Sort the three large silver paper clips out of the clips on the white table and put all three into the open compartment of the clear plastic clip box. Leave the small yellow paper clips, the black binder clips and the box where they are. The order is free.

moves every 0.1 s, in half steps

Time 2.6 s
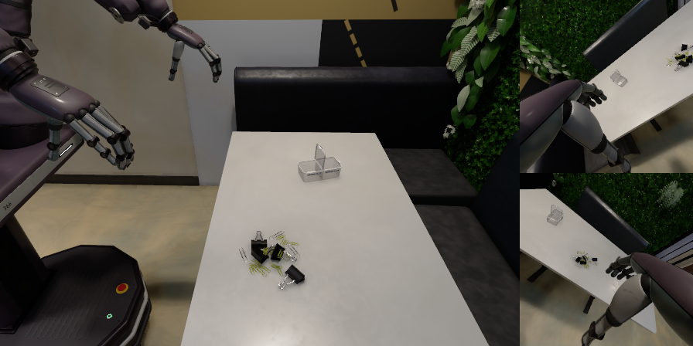C534 R425571370500600500600500495114t515476637i521609641m504609641r487610636l472611618e311485362 L450576489500600500400500505114t515524637i521391641m504391640r487390636l472389618e339487512

R498498499 L498498499
Rt508505502i500504499m500501500
Rt538528503i502518494m500509500r500505499l500501500
Rt566565490i503529487m500533495r498518496l497506496
Rt562597466i505540475m500541490r497534489l494513491
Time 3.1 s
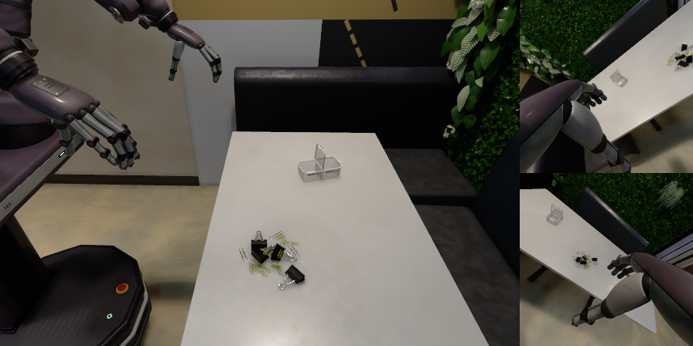C534 R425571370500600500600500495107t555502640i523627635m504622641r487617635l471611618e311485361 L450576489500600500400500505114t515524637i521391641m504391640r487390636l472389618e339487512

Rt518608447i504526482m500546478r496537483l489521483 L497498501
Rt483580456i502513490m500526484r496527484l489521481
Ri501508492m500514489r498514489l493510490
Rt484512495i501504496r499508493l497504495
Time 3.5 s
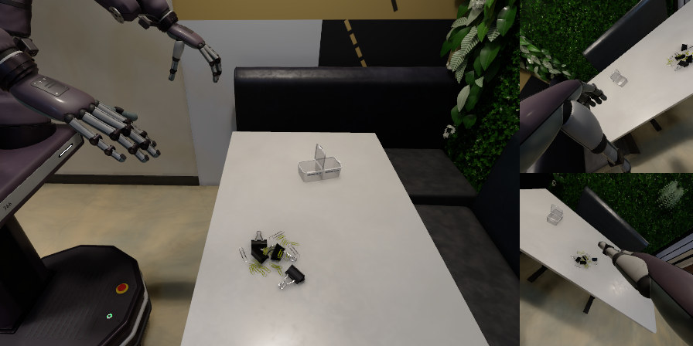C534 R425571370500600500600500495033t570613585i526654616m504667620r482656616l460631603e311485361 L450576489500600500400500505114t515524637i521391641m504391640r487390636l472389618e339487512

Rt492498506i502493507m500472518r500489509l500499501
Rt490488515i502476520m501401520r504427525l503469516
Rt482481518i502470522m502368472r508377490l512417505
Rt474481514i502478514m502401428r508391437l518404462
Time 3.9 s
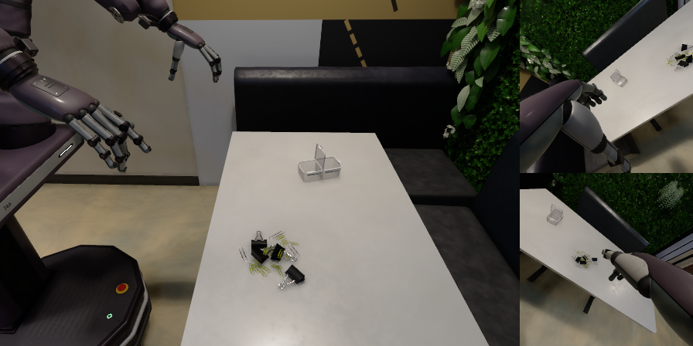C534 R425571370500600500600500495000t559608596i529641627m504599645r485611639l461611617e311485361 L450576489500600500400500505114t515524637i521391641m504391640r487390636l472389618e339487512

Rt479488505i501488506m501462431r505447423l514438437
Rt489492503i500490505l507484449
Rt497497499m500501492
Rt500496501m500501497l501501494
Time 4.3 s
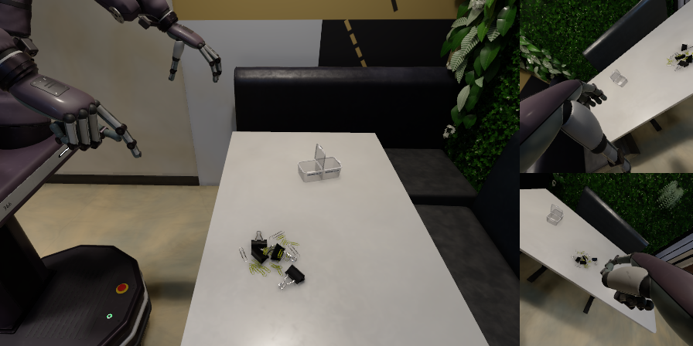C534 R425571370500600500600500495000t535591606i530619640m506531569r491529561l478530558e311485362 L450576489500600500400500505114t515524637i521391641m504391640r487390636l472389618e339487512

Rt500498500 Lm500502500
Li498500500m500520499r500512501l500503502
Li496500500m500553482r501549491l498528508
Li495500500m502566459r502571464l501567494
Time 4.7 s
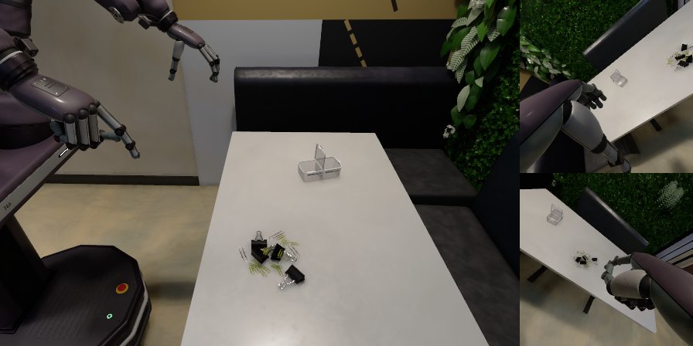C534 R425571370500600500600500495000t535589606i529618640m506532567r491529561l479530556e311485361 L450576489500600500400500505106t515525637i519391641m504415638r488408636l471397622e339487512

Li496500500m503550444r504560438l505576460
Lr503529451l507546439
Lr501506471l504513453
Lm500500494r500500490l502498483
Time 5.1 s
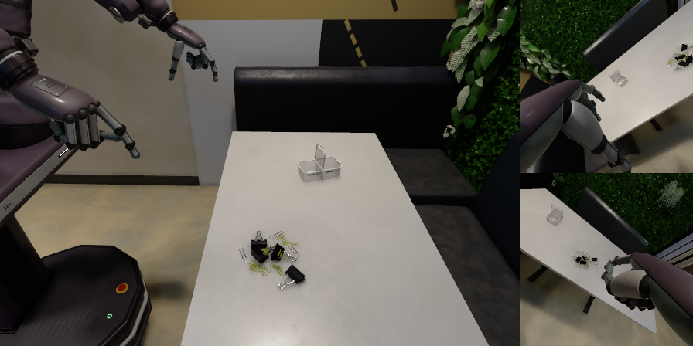C534 R425571370500600500600500495000t535589606i529618640m506532567r491529561l479530556e311485361 L450576489500600500400500505081t515525637i515391641m507465582r491468576l477470568e339487512

Lm500500498l501499495
R514508503
R538522507 Ll500499497
R569542509
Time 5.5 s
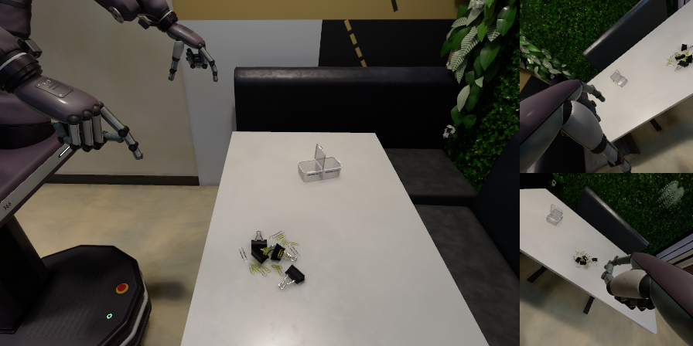C534 R426571370500600500600500495000t535589606i529618640m506532567r491529561l479530556e314485361 L450576489500600500400500505082t515525637i515391641m507465580r491468570l478469564e339487512

R595556511499500502500
R611566515501500504500
R619570515
R621574516501500503500
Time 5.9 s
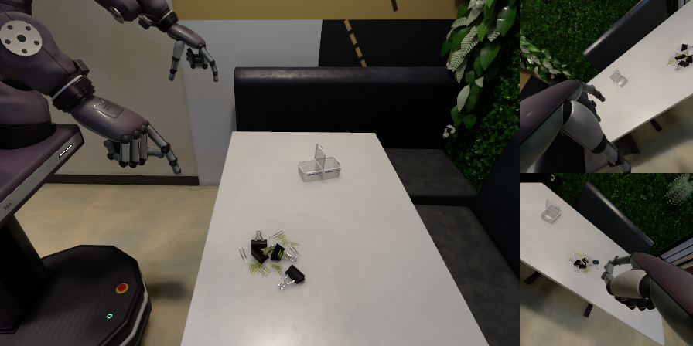C534 R441581372497600500600503495000t535589606i529618640m506532567r491529561l479530556e334489356 L450576489500600500400500505082t515525637i515391641m507465580r491468570l478468563e339487512

R620578513499500502500
R618582515499500502500
R614588513499500502500
R607596513499500502500
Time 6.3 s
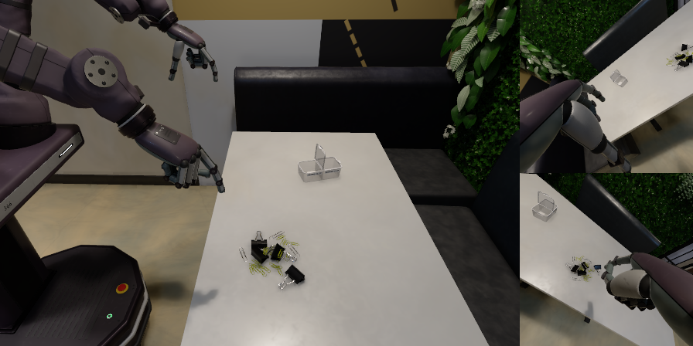C534 R463596375494600500600506495000t535589606i529618640m506532567r491529561l479530556e357499355 L450576489500600500400500505082t515525637i515391641m507465580r491468570l478468563e339487512

R602602511501500503500
R592608510499500502500
R582614509499500502500
R565608507499500502500e582586513
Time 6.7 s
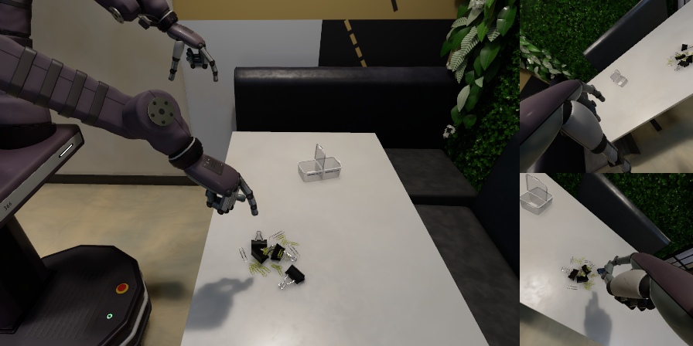C534 R479613377492600500600508495000t535589606i529618640m506532567r491529561l479530556e376514357 L450576489500600500400500505082t515525637i515391641m507465580r491468570l478468563e339487512

R545594505e564574511
R527566501
R515536501
R506514502
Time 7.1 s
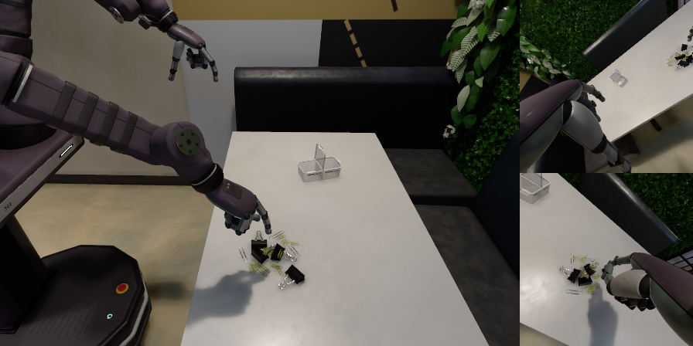C534 R485626377491600501599509495000t535589606i529618640m506532567r491529561l479530556e384523358 L450576489500600500400500505082t515525637i515391641m507465580r491468570l478468563e338487512

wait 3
R498498499
hold
hold
R496496499
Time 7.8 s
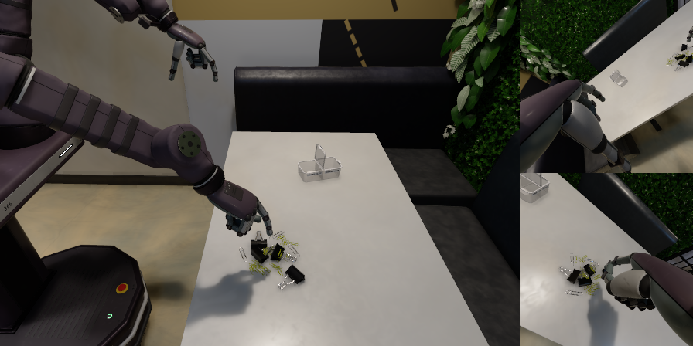C534 R486627377491600500600509495000t535589606i529618640m506532567r491529561l479530556e384524359 L450576489500600500400500505082t515525637i515391641m507465580r491468570l478468563e338487512

hold
hold
hold
R504510527
R511522554
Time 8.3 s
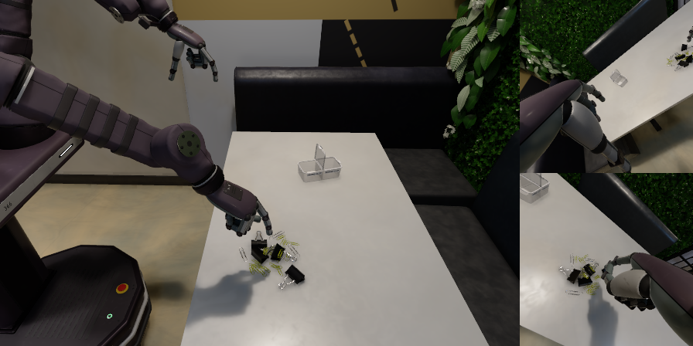C534 R486627378491600500600509495000t535589606i529618640m506532567r491529561l479530556e384523359 L450576489500600500400500505082t515525637i515391641m507465580r491468570l478468563e338487512

R519540587
R523552599
R521570598
R518578584e545560555
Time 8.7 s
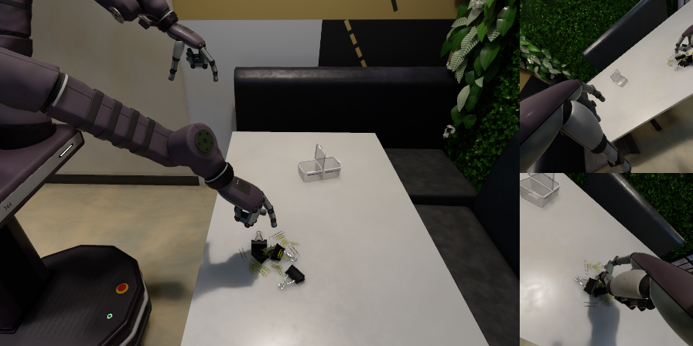C534 R489635393491600500599509495000t535589606i529618640m506532567r491529561l479530556e391529368 L450576490500600500400500505082t515525637i515391641m507465580r491468570l478468563e338487512

R510578556e535556539
R504570531e528550524
R502554513
R499540504
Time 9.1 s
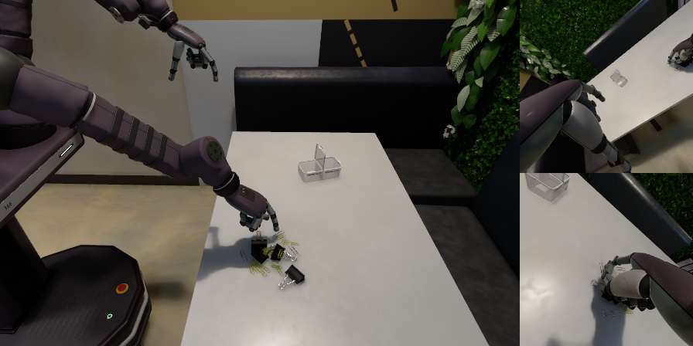C534 R491648400491600500599509495000t535589606i529618640m506532567r491529561l479530556e396537373 L450576490500600500400500505082t515525637i515391641m507465580r491468570l478468563e338487512

R499522502
hold
hold
hold
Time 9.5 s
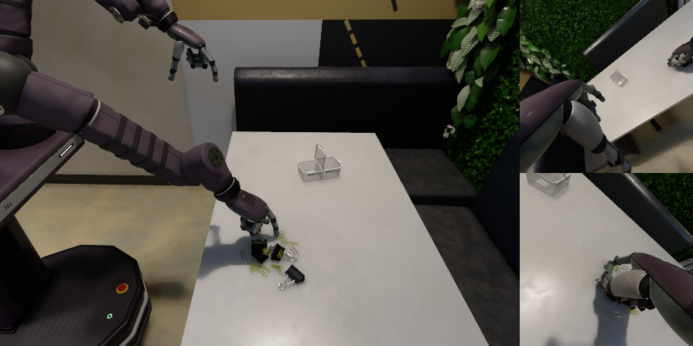C534 R491651400491600500600509495000t535589606i529618640m506532567r491529561l479530556e397539374 L450576490500600500400500505082t515525637i515391641m507465580r491468570l478468563e338487512

R499500497
R501502498
R501504498
R499506502
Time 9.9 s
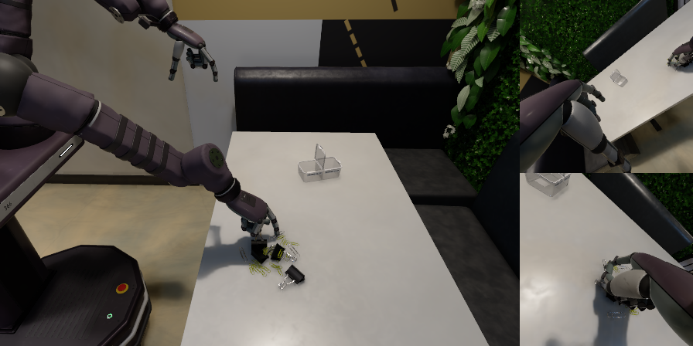C534 R492651400492600500600508495000t535589606i529618640m506532567r491529561l479530556e397540374 L450576490500600500400500505082t515525637i515391641m507465580r491468570l478468563e338487512

R496506511
R494506523
R491504539
R486504548i501498500
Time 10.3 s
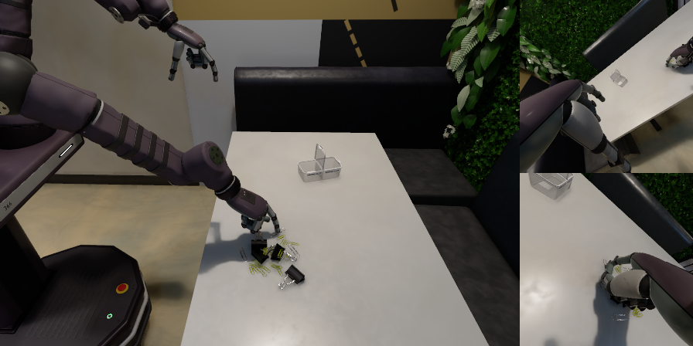C534 R492651403492600500600508495000t535589606i529619640m506532567r491529561l479530556e397540376 L450576489500600500400500505082t515525637i515391641m507465580r491468570l478468563e339487512

R479504550
R469504548i501497501
R459502539
R449502533i501496501
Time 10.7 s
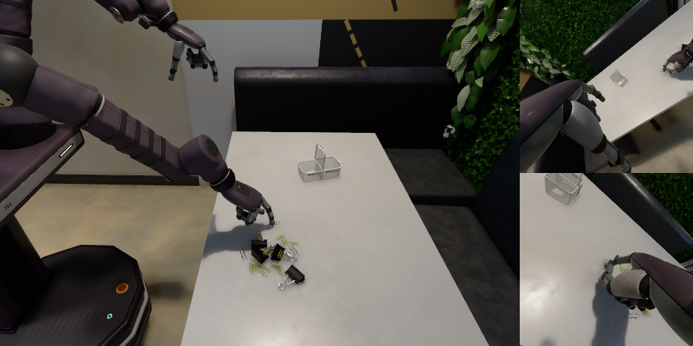C534 R487651411492600500600508495000t535589606i530620639m506532567r491529561l479530556e397538379 L450576490500600500400500505082t515525637i515391641m507465580r491468570l478468563e339487512

R444502527i500495502
R444502523
R446504522
R450504517
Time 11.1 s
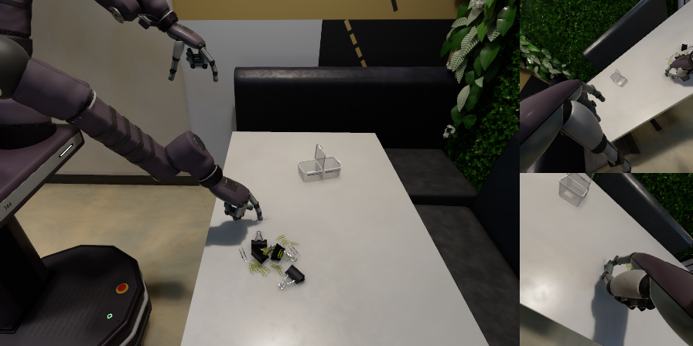C534 R480651415493600500600507495000t535589606i530618640m506532567r491529561l479530556e395534378 L450576490500600500400500505082t515525637i515391641m507465580r491468570l478468563e339487512

R462504512
Ri500496501
hold
hold
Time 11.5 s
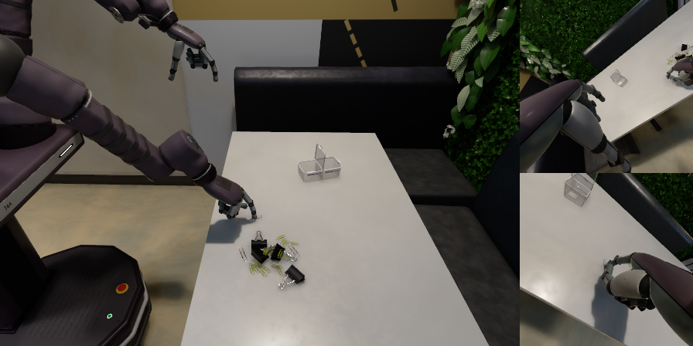C534 R476651416493600500600507495000t535589606i530617640m506532567r491529561l479530556e394533377 L450576490500600500400500505082t515525637i515391641m507465580r491468570l478468563e339487512

hold
R494504500
Ri500496502
hold
R494500500
R496496499
R499480497
R504458493
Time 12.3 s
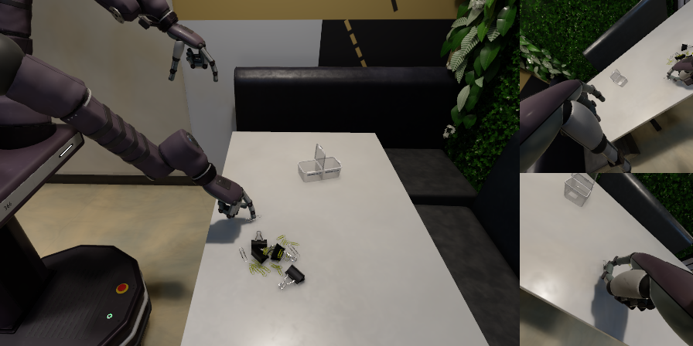C534 R476651416492600500600508495000t535589606i530615641m506532567r491529561l479530556e394532377 L450576490500600500400500505082t515525637i515391641m507465580r491468570l478468563e339487512

R518440477i500501500
R539438454i500503499
R557452431
R571470416i500502499
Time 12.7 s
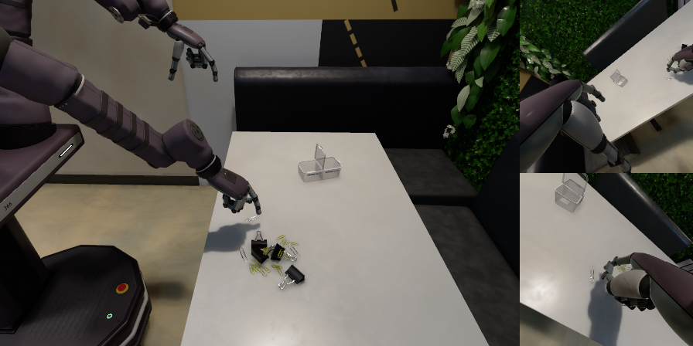C534 R481642410491600500600509495000t535589606i530616641m506532567r491529561l479530556e392528377 L450576490500600500400500505082t515525637i515391641m507465580r491468570l478468563e338487512

R577486410
R578494406
R575506409
R571518414
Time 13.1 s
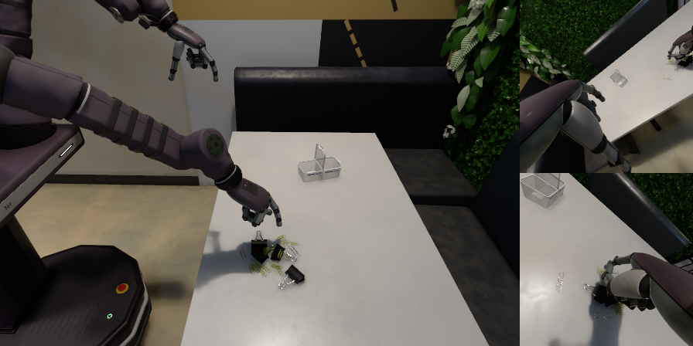C534 R494640396491600501599509495000t535589606i530617640m506532567r491529561l479530556e395536372 L450576490500600500400500505082t515525637i515391641m507465580r491468570l478468563e338487512

R555534432
R536546457
R516542478
R505528491
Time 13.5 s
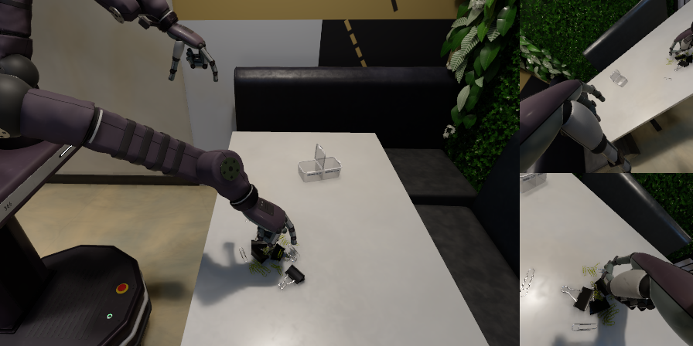C534 R502647387491600501599509495000t535589606i530617640m506532567r491529561l479530556e398547369 L450576489500600500400500505082t515525637i515391641m507465580r491468570l478468563e338487512

R501512496
hold
hold
hold
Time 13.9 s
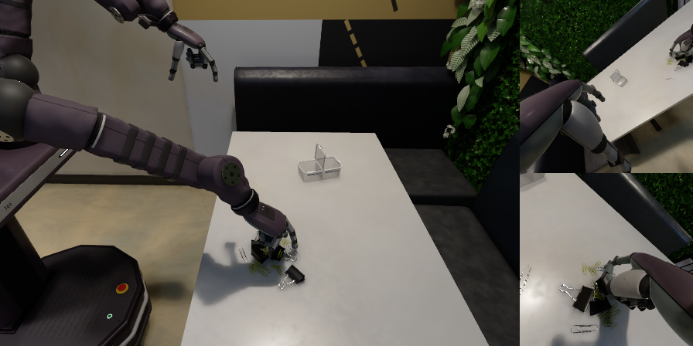C534 R502649386491600500600509495000t535589606i530617640m506532567r491529561l479530556e399548369 L450576490500600500400500505082t515525637i515391641m507465580r491468570l478468563e338487512

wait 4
R497498501
hold
hold
R497504501 Lt500490502i500512500
R497512501 Lt500489502
R497516501 Lt500485502i500512500
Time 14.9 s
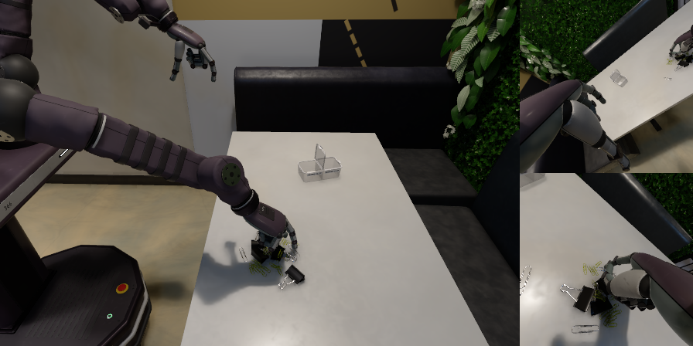C534 R502650387491600500600509495000t535589606i530617640m506532567r491529561l479530556e399549370 L450576490500600500400500505070t515518639i515400641m507465580r491468570l478468563e338487512

R501514498e505520498 Lt500489501i500512500
R509508492e503526492 Li500512500
R518506485 Li500512495
R525504481 Lt500496497i500512487
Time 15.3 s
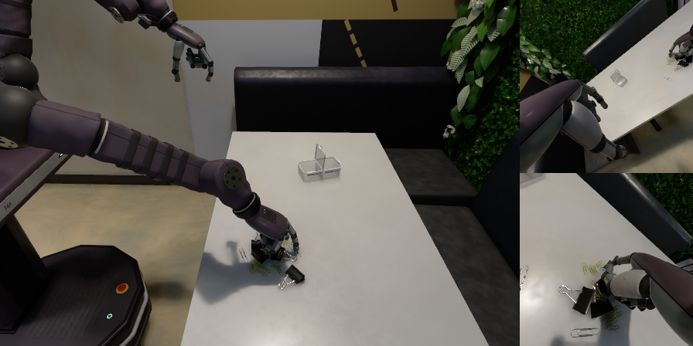C534 R503651386492600500600508495000t535589606i530617640m506532567r491529561l479530556e399552369 L450576490500600500400500505052t515506641i515413641m507465580r491468570l478468563e338487512

R530504481i499500500 Lt500493496i500512483
R533502484 Lt500489490i500511488
R532502488 Lt500489485i500511494
R530502500 Lt499490486i500510499
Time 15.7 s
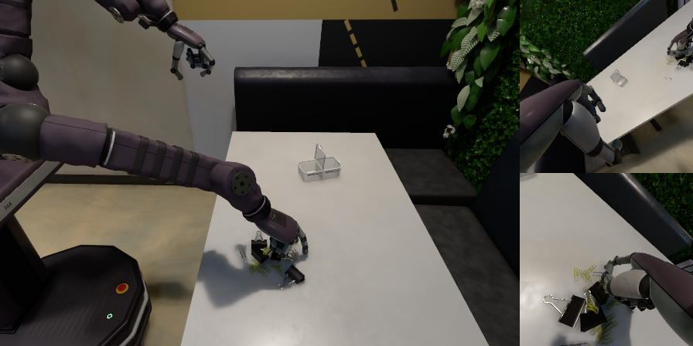C534 R509651384492600501600508496000t535589606i530617640m506532567r491529561l479530556e401560371 L450576490500600500400500505032t516495630i515430623m507465580r491468570l478468563e339487512

R524502510 Lt500487491
R515502524 Lt500489496i501505500
R505502534 Lt501489499i501504500
R497502539 Lt500500499i501503499m500500499r500500499
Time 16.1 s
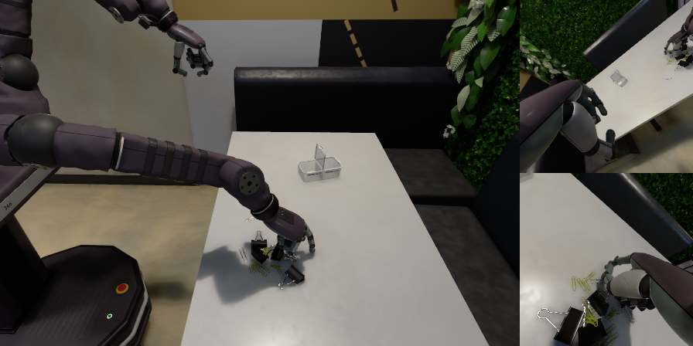C534 R513651386492600501600508495000t535589606i528618640m506532567r491529561l479530556e402566376 L450576489500600500400500505014t515481621i516439623m507465580r491468570l478468563e339487512

R490502543i501500500 Lt500494498i501510495m500500497r500500497l500500497
R481502550 Lt500501500i500501500m500499500r501500500l500501500
R471500560499500502500 Lm500500501r500500501l500500501
R464500564i502498500 Lt500500501i499498502l500500501
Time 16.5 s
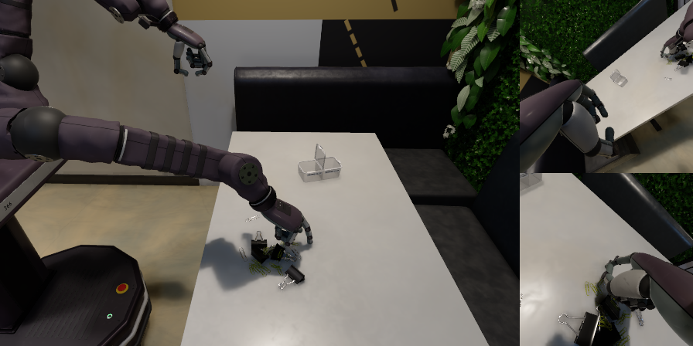C534 R512651393492600500600508495000t535589606i528619640m506532567r491529561l479530556e402563378 L450576490500600500400500505009t515478621i517443621m507465579r491468569l478469562e338487512

R458500566i502497501 Lt501490498i502509496m500500498r500500498l500499498
R457502565e493456515 Lt501496500i500499500m499500500r500500501l500499500
R457502565i501497501 Lm500500501r500500501l500500501
R457502565 Lr500500501
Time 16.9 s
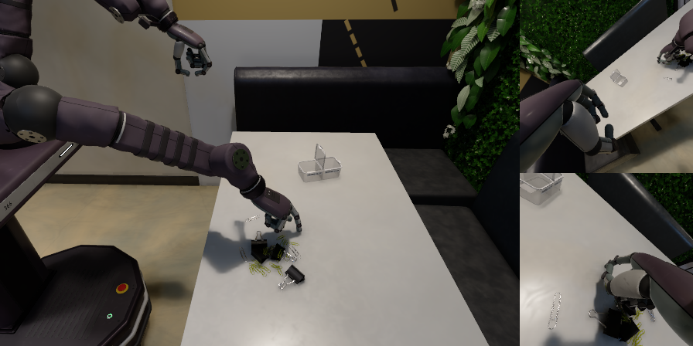C534 R506651403492600500600508495000t535589606i530619640m506532567r491529561l479530556e402554381 L450576490500600500400500505003t516473621i517445621m506465579r491468570l478468562e338487512

R456502567i500496501 Li499498501
R456500567
R456502567
R456502567i500496502
